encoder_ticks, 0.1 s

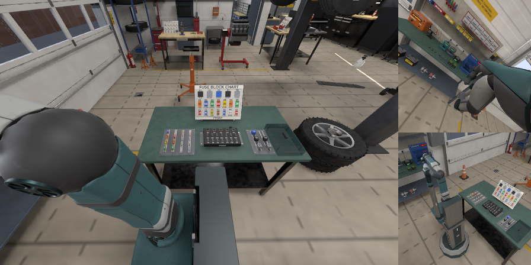R joints 2 0 85 43 2, 611 -4 589, 27 1 -96, 96 -6 27, 12, tips 17 27 107, 18 66 108, 6 44 75. Torso joints 745. Base. Head -90 47. Camera -60 93 817, 0 -69 -73, -100 0 0
2072,2046,3013,2534,2066,12,17,27,107,18,66,108,6,44,75,745,0,0,2048,1024,2579

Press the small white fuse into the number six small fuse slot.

2134,2060,3041,2504,2065,12,17,27,107,18,66,108,6,44,75,745,0,0,2048,1025,2579
